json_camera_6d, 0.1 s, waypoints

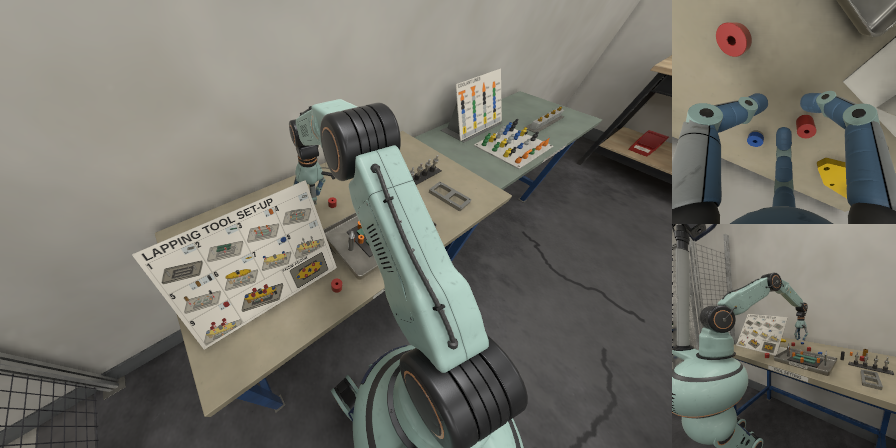R -88 -100 873, 0 63 77, -70 55 -45, 38, tips 0 -27 146, 24 14 146, -23 13 146. Base. Camera 694, 0 -64 -77
{"arm": {"position": [-0.088, -0.100, 0.873], "rotation": [0.714, 0.542, -0.442, -0.700, 0.551, -0.454], "gripper": 0.038, "thumb": [0.000, -0.027, 0.146], "index": [0.024, 0.014, 0.146], "middle": [-0.023, 0.013, 0.146]}, "base": [0.000, 0.000, 0.000]}

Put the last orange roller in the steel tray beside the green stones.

{"arm": {"position": [-0.088, -0.101, 0.873], "rotation": [0.714, 0.541, -0.444, -0.700, 0.547, -0.460], "gripper": 0.038, "thumb": [0.000, -0.027, 0.146], "index": [0.024, 0.014, 0.146], "middle": [-0.023, 0.014, 0.146]}, "base": [0.002, -0.011, 0.000]}
